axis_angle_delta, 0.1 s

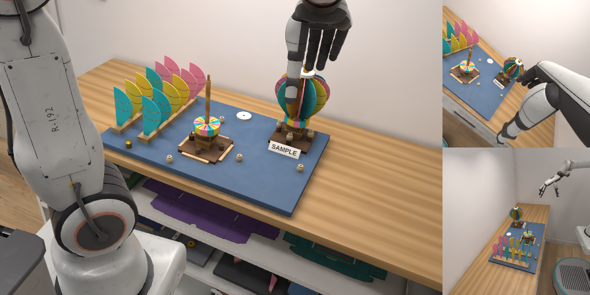R 457 -244 1257, 0 0 -100, 100 0 0, 136, tips 21 -16 175, 30 148 177, 6 149 178, -18 150 173, -40 147 146. Base. Camera -302 -298 1613, 78 21 -59, 30 -95 5

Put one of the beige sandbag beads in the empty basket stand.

position: 0.0 0.1 0.0
base: 3.4 4.7 -0.1
